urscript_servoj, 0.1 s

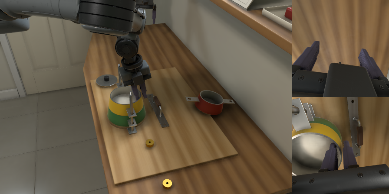R joints 101 53 -125 125 -61 -19 -111, 401 -259 97, 18 -1 -98, 98 -3 18, 17. L joints 38 6 6 73 1 -111 55, 616 336 119, 0 0 -100, 91 -42 0, 94. Torso joints 654. Base. Camera 172 -986 673, 26 75 -61, 95 -32 0
servoj([1.7680, 0.9185, -2.1804, 2.1798, -1.0608, -0.3239, -1.9328]) # right
rq_move(209) # right
servoj([0.6589, 0.0993, 0.1115, 1.2662, 0.0222, -1.9306, 0.9641]) # left
rq_move(0) # left
set_torso([0.654])
set_base([0.000, 0.000, 0.0000])

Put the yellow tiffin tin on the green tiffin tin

servoj([1.7680, 0.9171, -2.1803, 2.1782, -1.0617, -0.3225, -1.9324]) # right
rq_move(183) # right
set_base([0.000, 0.000, -0.0002])
